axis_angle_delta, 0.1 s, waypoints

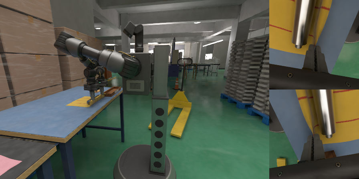R 416 -89 858, 0 0 -100, 100 -1 0, 2. L 417 75 857, 0 0 -100, -100 1 0, 2. Base. Camera -108 933 1156, 20 -95 -23, -98 -20 -1

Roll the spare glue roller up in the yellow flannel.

right position: 3.6 -0.2 0.9; rotation: 0.16 -0.28 0.95 0.7; gripper: 0.0
left position: 3.7 -0.2 0.9; rotation: -0.25 -0.44 0.86 1.0; gripper: 0.0
base: 0.0 0.0 0.0
